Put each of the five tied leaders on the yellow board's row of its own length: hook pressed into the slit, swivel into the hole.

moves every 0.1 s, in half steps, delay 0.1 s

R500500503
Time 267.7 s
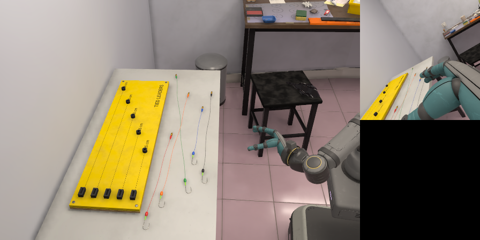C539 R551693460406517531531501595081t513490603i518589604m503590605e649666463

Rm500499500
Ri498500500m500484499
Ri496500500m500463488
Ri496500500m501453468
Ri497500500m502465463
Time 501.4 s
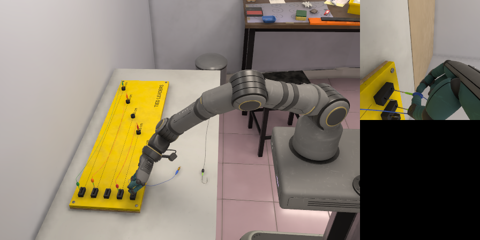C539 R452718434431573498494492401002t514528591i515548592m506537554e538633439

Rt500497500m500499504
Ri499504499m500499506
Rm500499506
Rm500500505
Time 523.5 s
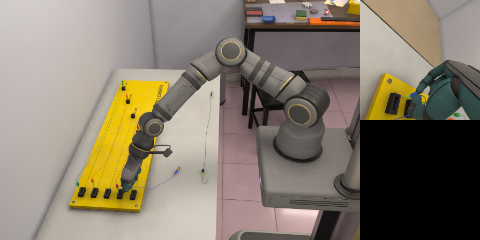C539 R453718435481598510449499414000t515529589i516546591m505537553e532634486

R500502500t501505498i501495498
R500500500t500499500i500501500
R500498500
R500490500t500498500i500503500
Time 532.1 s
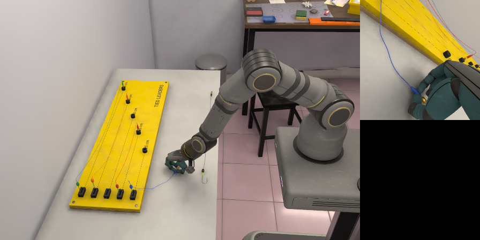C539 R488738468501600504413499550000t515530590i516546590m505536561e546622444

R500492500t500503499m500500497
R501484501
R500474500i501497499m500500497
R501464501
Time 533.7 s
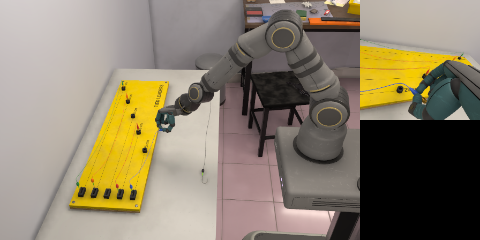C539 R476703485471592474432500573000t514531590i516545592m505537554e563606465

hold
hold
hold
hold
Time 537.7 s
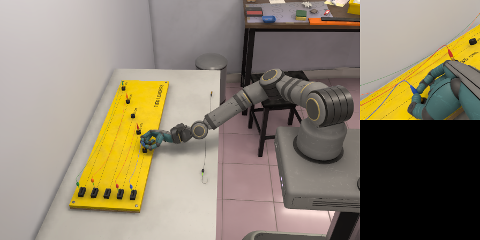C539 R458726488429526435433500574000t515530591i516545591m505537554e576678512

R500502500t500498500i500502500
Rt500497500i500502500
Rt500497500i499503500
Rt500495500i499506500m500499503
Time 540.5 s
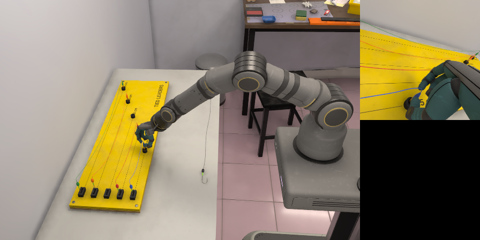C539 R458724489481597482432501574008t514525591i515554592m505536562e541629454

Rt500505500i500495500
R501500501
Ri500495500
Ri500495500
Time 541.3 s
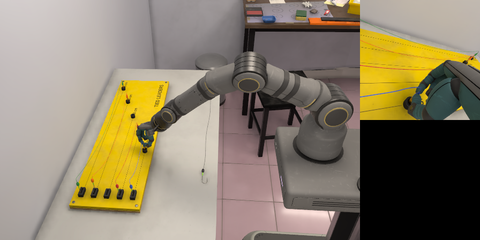C539 R458724489481597483432500574000t514530591i516545592m505536562e541629454

Rt502509494i502491494m500500498
Rt503514490i503486489m500500497
R500502500t503516490i504485489
R500508500t502513493i503487492m500500497
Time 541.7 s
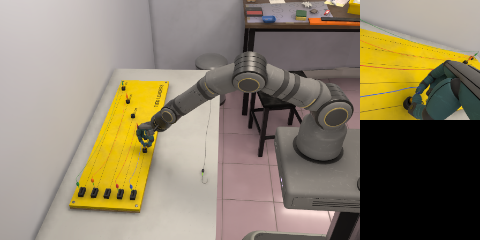C539 R458724489481597483432500574000t514530590i516545592m506536560e541629454

R500514500t502509496i502491495
R501518501m500500497
R501522501t502511495i502490494
R501522501t501512494i502488493m500500497
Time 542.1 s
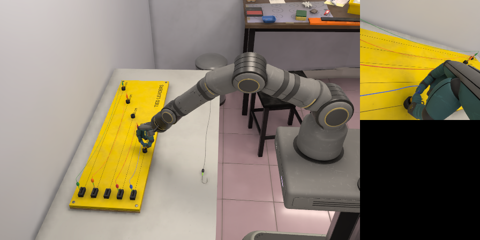C539 R458725489480597483432499574000t515530590i516545592m506537557e541630454

Rt501514492i503487491
R501518499t502515491i503485490m500500498
Rt502517491i503484489m500501498
hold
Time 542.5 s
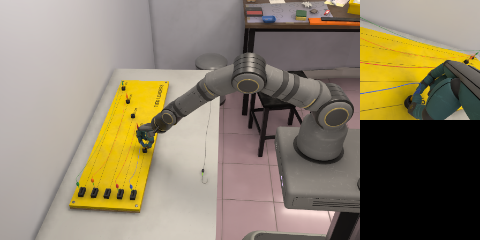C539 R458726489480597483432499574000t515530590i516545591m506537554e541630454

hold
hold
R501516501
hold
R500518500
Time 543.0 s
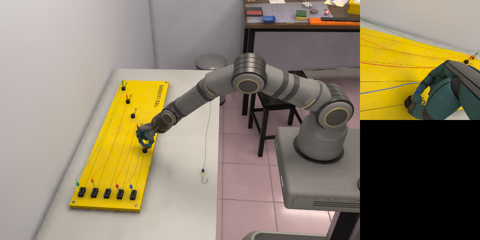C539 R458726489480597483432499574000t515530590i516545591m506537553e541630454

R501518496
R500520497
R501520499
hold
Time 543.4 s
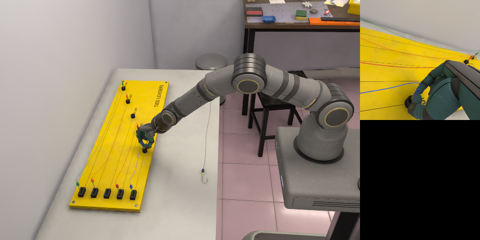C539 R458726489480597483432499574000t515530590i516545591m506537553e541631454

hold
R500506500
R500496500
R500494500
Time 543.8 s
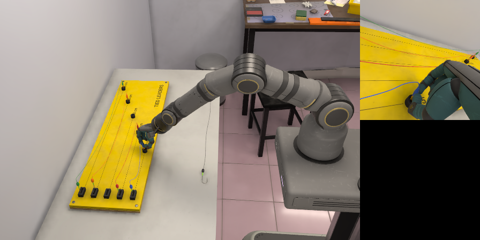C539 R458726489480597483432499574000t515531590i516544591m506537553e541631454

R500492500
R500490500t502515491i503486490
R500488500t502510493i503489492m500501499
Rt501508495i502491494
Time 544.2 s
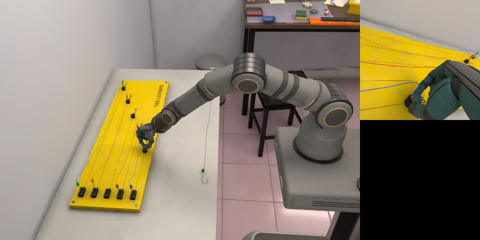C539 R458725489481597483432500574000t514531591i516545593m506537553e541630454

Rt501507495i502492494
Ri502492495
hold
hold
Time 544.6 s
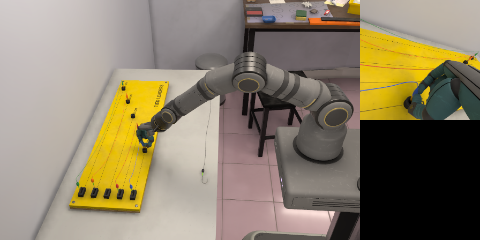C539 R458724489481597483432500574000t515530591i516544592m506538552e541629454

hold
R500504503
R500506503
hold
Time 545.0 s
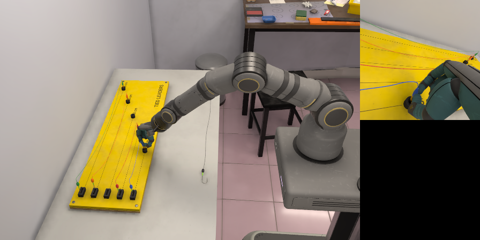C539 R458724489481597483432500574000t515530591i516544592m506538552e541629454

hold
R500504500
R500508500
R500510500
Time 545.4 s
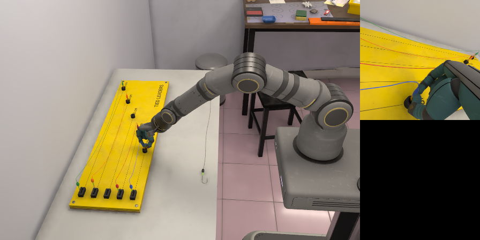C539 R458725489481597483432500574000t515530591i516544592m506538552e541630454

R500510500
R500512500t501510495i502491494m500499501
R500514500t501512494i502490493
Rt502514493i503488492
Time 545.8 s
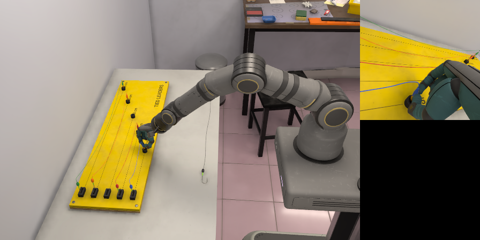C539 R458726489481597483432499574000t515530590i516544591m506538552e541630454

Rt502515492i503487491
Rt502516491i503486490
Rt502517490i503485489
hold
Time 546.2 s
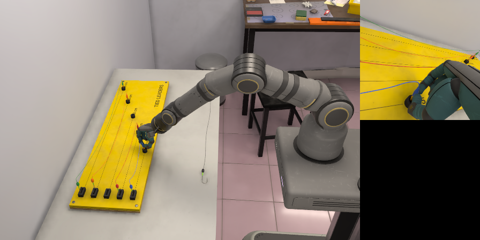C539 R458726489480597483432499574000t515530590i516544591m506537553e541630454

hold
Rt502516491i503485490
R500506500t501508497i501492496
R501502501t500499500i500499500
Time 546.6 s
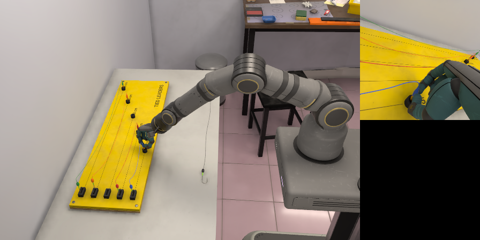C539 R458726489480597483432499574000t515530590i516544591m506537553e541631454

R500500500i500501500
R500500500t500498500i499502500
R500494500t500497500i499503500
R500488500t500496501i499504500
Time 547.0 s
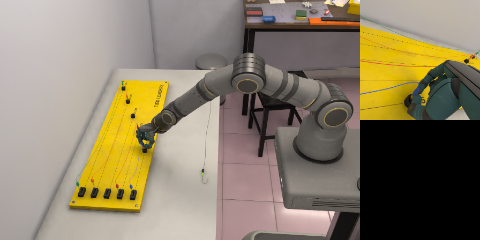C539 R459726489481597483432500574000t515529590i516545592m506537553e541630454

R500486500t500495501i499507500m500499504
R500486500t500497500m500499506
Rt500499500m500499506
Rt500501500m500500505
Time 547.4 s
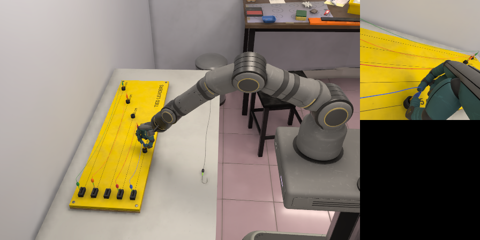C539 R458724489481597483432500574007t515524591i515552592m506536556e541629454

Ri500501500m500500504
hold
hold
hold
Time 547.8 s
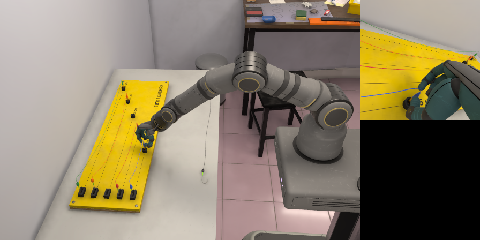C539 R458724489481597483432500574007t515525591i515553592m506536562e541629454

hold
R500500500t500502500i500497500
Rt500504500i500495500
Rt500504500i500495500
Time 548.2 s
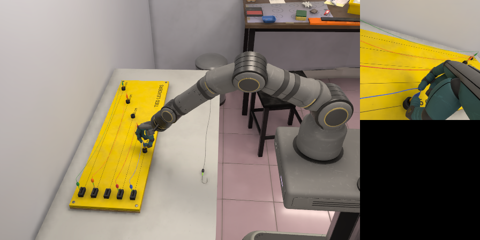C539 R458724489481597483432500574006t515526591i515552592m506536562e541629454

Ri501495500
Rt500502500i501495500
Rt500502500i501495500
Rt500503500i500495500
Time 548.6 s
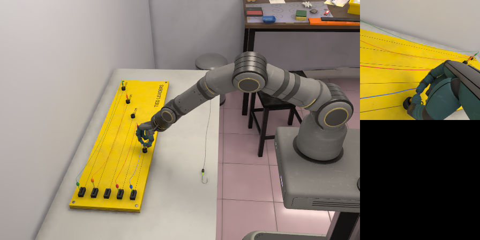C539 R458724489481597483432500574000t515530591i516546592m506536562e541629454

Rt500499500i500499500
Rt501506497i501494496m500500499
Rt502512492i503489491m500500497
Rt502517489i503485488
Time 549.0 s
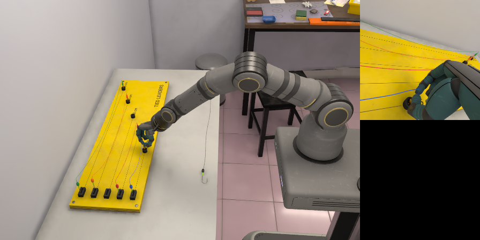C539 R458724489481597483432500574000t515530591i516544592m506536562e541629454

R499506501m500500497
R499512501t502518489i504484488m500500497
R500516500
R501520499t502517490m500500497
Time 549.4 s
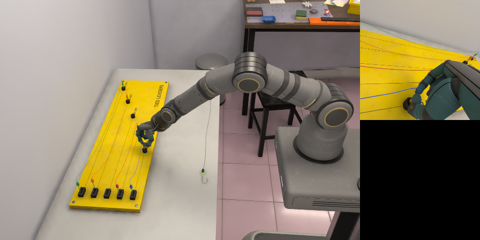C539 R458724489481597483432499574000t515530590i516545592m506536558e541629454

R501524499
R501526499499500499500
R500524500m500500498
hold
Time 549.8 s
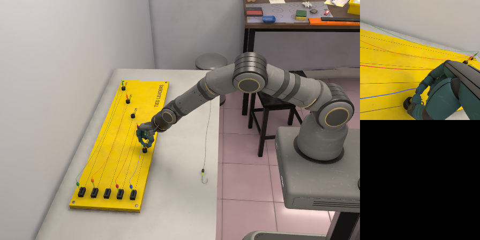C539 R458724489480597483432499574000t515529590i516544592m506536555e541630454

hold
Rm500501499
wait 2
R500512500t501510496i502492495
R500502500t500501500i500499500m500499500
R500498500t500499500i500501500
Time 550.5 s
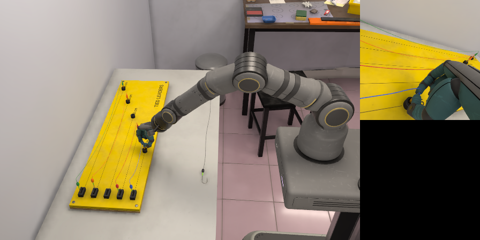C539 R458724489480597483432499574000t515529590i516544591m506537553e541630454

R501496501t500498500i500502500
R501486501499500501500t500497500i500503500
R504474504496500504500t500496500i500503500
R514456511486496512500t500496500i499507500m500500504
